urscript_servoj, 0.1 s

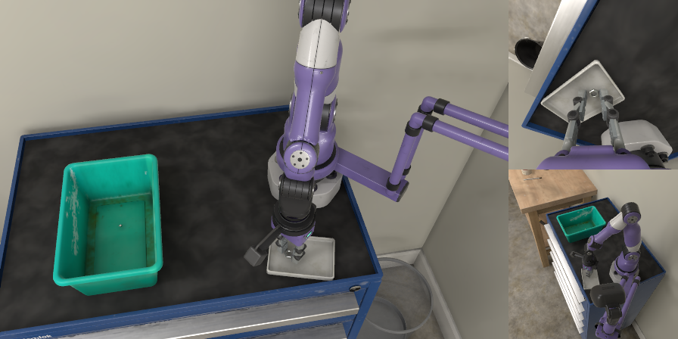R joints -23 6 145 0 32 29, 166 72 21, -5 -2 -100, -9 -100 3, 20. Camera 569 278 801, -52 -37 -77, -58 81 0
servoj([-0.4099, 0.1047, 2.5267, -0.0010, 0.5660, 0.4992])
rq_move(192)

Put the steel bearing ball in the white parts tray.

servoj([-0.4074, 0.0881, 2.5244, -0.0009, 0.5849, 0.4966])
